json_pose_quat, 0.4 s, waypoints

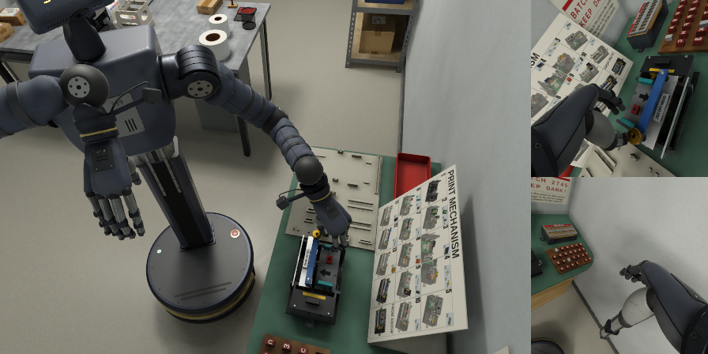R 433 74 477, 0 0 -100, 100 0 0, 96, tips 15 -12 123, 21 106 124, 4 106 125, -13 107 122, -28 104 102. L 419 475 118, -1 0 -100, -91 -42 0, 38, tips 9 -18 124, 24 -71 125, 6 -71 125, -10 -40 66, -21 -39 59. Base. Camera 861 269 1020, -61 8 -79, 22 97 -8
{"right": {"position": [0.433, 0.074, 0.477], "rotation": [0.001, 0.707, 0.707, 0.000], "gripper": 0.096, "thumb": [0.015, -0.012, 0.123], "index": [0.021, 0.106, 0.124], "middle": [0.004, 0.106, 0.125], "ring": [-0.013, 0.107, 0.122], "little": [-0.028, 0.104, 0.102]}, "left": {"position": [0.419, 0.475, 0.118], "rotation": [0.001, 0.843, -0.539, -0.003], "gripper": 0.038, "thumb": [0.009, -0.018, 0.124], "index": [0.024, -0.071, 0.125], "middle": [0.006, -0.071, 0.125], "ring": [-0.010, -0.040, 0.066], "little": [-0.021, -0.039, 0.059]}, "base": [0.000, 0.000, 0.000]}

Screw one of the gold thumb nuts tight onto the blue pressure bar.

{"right": {"position": [0.435, 0.073, 0.476], "rotation": [0.000, 0.707, 0.707, 0.000]}, "left": {"position": [0.422, 0.450, 0.118], "rotation": [0.000, 0.843, -0.538, -0.002], "gripper": 0.030, "thumb": [0.020, -0.027, 0.124], "index": [0.024, -0.072, 0.125], "middle": [0.006, -0.072, 0.125]}, "base": [0.000, 0.000, -0.001]}
